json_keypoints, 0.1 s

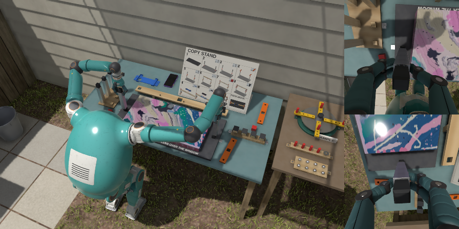R 422 -599 910, 1 0 -100, 100 -1 1, 24, tips 0 -21 145, 12 20 146, -12 20 146. L 417 101 906, 0 2 -100, 0 -100 -2, 24, tips 0 21 145, 12 -20 146, -12 -20 146. Base. Camera -768 -876 2346, 59 29 -75, 40 -92 -4
{"right": {"points": [420.9, -599.5, 1030.0, 400.6, -599.0, 909.7, 444.4, -599.4, 910.3], "thumb": [0.0, -20.6, 144.5], "index": [11.5, 20.2, 146.2], "middle": [-11.5, 20.3, 146.1]}, "left": {"points": [416.9, 98.6, 1026.4, 417.4, 79.0, 906.0, 417.4, 122.6, 906.8], "thumb": [0.0, 20.6, 144.9], "index": [11.5, -20.1, 146.5], "middle": [-11.5, -20.2, 146.5]}, "base": [0.0, 0.0, 0.000]}

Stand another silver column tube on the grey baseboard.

{"right": {"points": [420.4, -594.1, 1021.0, 407.8, -593.2, 900.8, 436.7, -593.5, 901.2], "thumb": [0.0, 4.4, 133.5], "index": [11.5, 0.1, 138.9], "middle": [-11.5, 0.2, 138.8]}, "left": {"points": [423.1, 96.7, 1017.4, 423.6, 85.4, 897.1, 423.7, 114.2, 897.8], "thumb": [0.0, -6.6, 132.2], "index": [11.5, 0.9, 138.5], "middle": [-11.5, 0.8, 138.5]}, "base": [0.1, -0.3, 0.000]}
